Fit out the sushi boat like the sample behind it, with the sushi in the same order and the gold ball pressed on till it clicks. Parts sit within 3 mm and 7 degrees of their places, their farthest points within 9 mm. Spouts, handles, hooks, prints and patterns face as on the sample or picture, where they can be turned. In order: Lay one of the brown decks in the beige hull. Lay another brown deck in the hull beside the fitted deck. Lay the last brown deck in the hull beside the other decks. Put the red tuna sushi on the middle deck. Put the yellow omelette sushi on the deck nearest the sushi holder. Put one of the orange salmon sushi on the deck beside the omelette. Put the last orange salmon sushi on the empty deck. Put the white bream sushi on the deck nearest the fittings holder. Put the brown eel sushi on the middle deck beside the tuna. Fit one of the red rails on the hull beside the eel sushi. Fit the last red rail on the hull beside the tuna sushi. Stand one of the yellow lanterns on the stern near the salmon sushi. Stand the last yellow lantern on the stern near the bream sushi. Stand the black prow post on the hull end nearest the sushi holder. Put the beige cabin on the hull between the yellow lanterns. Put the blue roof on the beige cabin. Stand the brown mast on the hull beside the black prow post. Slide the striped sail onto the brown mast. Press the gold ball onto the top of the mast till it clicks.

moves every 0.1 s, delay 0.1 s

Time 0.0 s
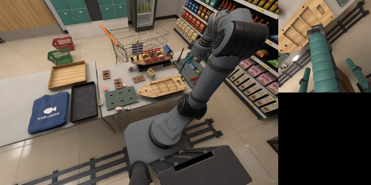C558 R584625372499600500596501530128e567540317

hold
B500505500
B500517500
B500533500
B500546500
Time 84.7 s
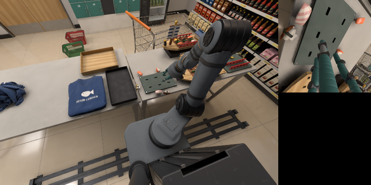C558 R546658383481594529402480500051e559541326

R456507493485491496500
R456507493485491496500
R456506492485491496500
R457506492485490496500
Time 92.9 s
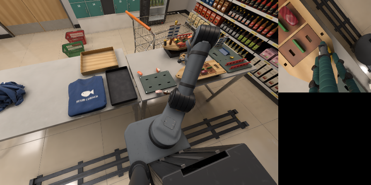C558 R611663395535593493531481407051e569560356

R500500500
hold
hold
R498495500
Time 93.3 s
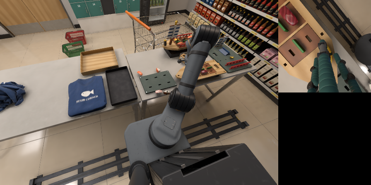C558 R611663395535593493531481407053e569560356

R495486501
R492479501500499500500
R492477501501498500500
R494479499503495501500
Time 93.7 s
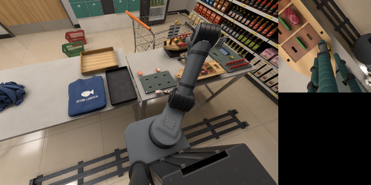C558 R608654396535593495533483407053e567555353

R498484496505491503500
R502491494507488504536
R503498493508486505500
R502502493507486505500
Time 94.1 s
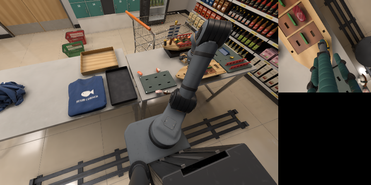C558 R609651393529595512551495414065e568548341

R501503493507486505500
R501504493508486505500
R502504493508486505500
R502506493508486505500
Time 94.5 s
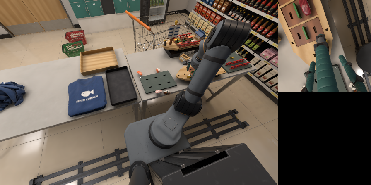C558 R609652391520594526566506425089e574545331

R502509493508486505500
R502511494507488504500
R501512495506491504500
R500510497504495503500
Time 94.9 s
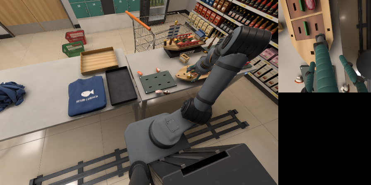C558 R610657388510592538578517439089e584548323

hold
R499501501500499501500
R499500501
hold
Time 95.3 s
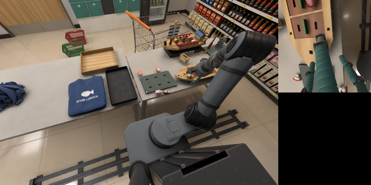C558 R610658388508591540579519441089e585549321

R500506500500501500500
R499517501499502500500
R498523502499502500500
R499522502
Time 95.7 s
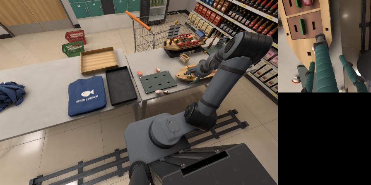C558 R609665388509592538577518439089e587552325

R500514500
R500505499
R500501500
hold
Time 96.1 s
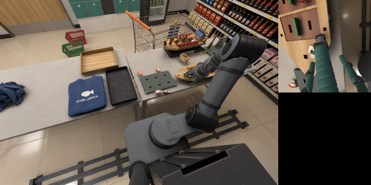C558 R610668388509592539577518439089e588554326

R500500500500500501477
hold
hold
hold
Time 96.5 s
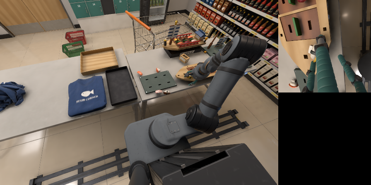C558 R610668388508592539577519439074e588554326

hold
hold
hold
hold
R500497500
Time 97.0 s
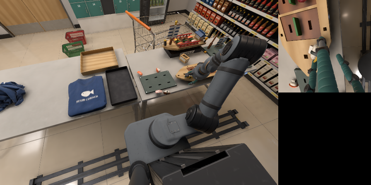C558 R610667388508592539577519439071e588554326

R500490500
R500485500
R500485500
R500490500
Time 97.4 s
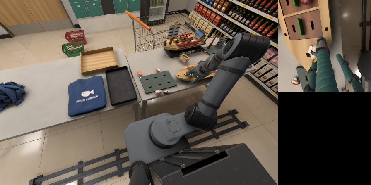C558 R610662388508592539577519439071e586551324

R500496500
hold
hold
R503490505500503502500
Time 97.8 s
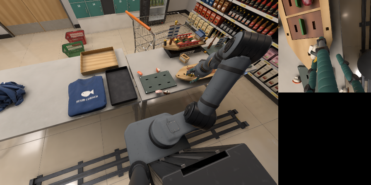C558 R610661388508592539577519439071e586550324

R505481509500506505500
R502483512499509509500
R499489515500512512500
R498492517500513513500
